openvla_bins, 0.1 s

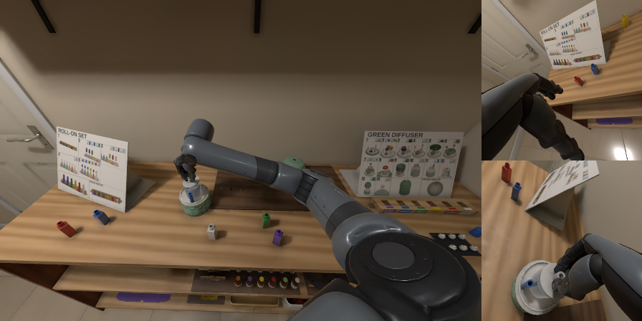R -195 66 630, 10 82 56, -83 -24 50, 9, tips 17 34 124, 25 59 125, 6 58 124, -14 43 56. L -553 218 239, -1 79 62, 46 55 -70, 96, tips 17 13 122, 29 -106 123, 6 -107 125, -18 -107 121. Base. Head -27 38. Camera 611, 0 -78 -62

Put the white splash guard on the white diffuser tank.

128 129 129 128 128 128 0 128 128 128 128 128 128 128 128 128 128 128 128 128 128 128 128 128 128 255 128 128 128 128 128 128 128 128 128 128 128 128 128 128 128 128 128
